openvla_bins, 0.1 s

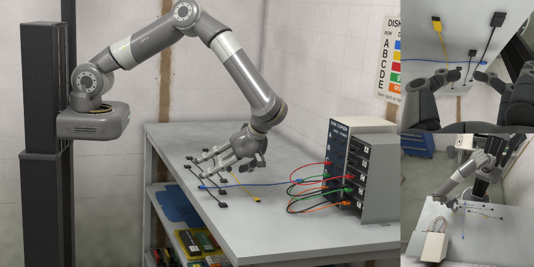R 110 118 1611, -31 69 66, -92 -4 -39, 26, tips 0 -26 158, 30 123 159, 0 24 160, -30 123 159. Base. Camera 613, 5 -97 -26

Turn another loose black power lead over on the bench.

122 135 133 133 135 132 43 128 128 128 128 128 128 128 128 128 128 128 128 128 128 128
